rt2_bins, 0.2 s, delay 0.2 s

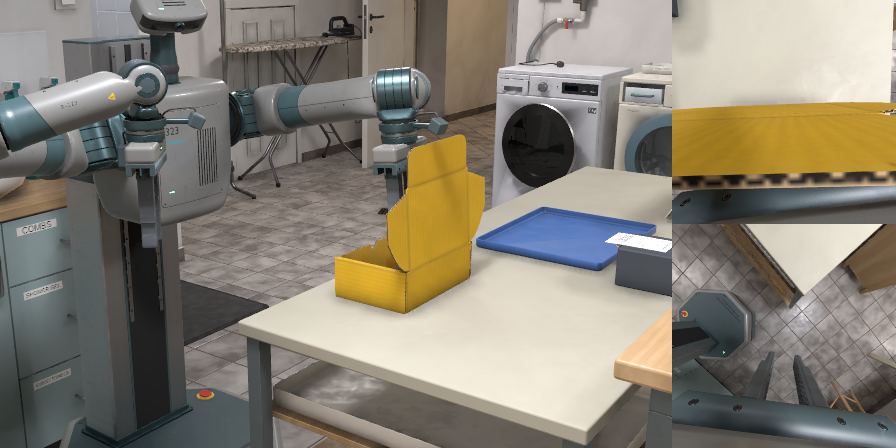R 411 -368 142, 0 0 -100, 64 -77 0, 35. L 699 -19 117, 10 2 -100, 11 -99 -1, 49. Base. Camera 1522 -1307 570, -58 76 -28, 79 61 0

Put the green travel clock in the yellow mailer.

0 128 129 128 128 128 128 186 128 129 128 128 128 128 196 128 128 128
